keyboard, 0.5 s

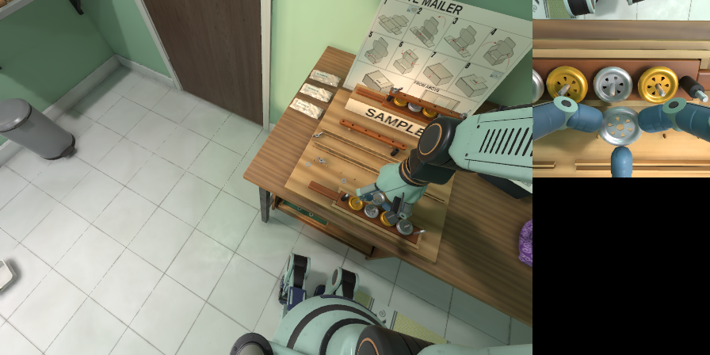R 285 529 179, 0 100 0, -52 0 85, 33, tips 0 -25 132, 21 11 132, -21 12 132. Base. Camera 615, 0 91 41, 100 0 0

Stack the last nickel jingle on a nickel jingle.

> d1 s11 x15 thumb 0 -1 0 index 2 2 1 middle -1 1 1
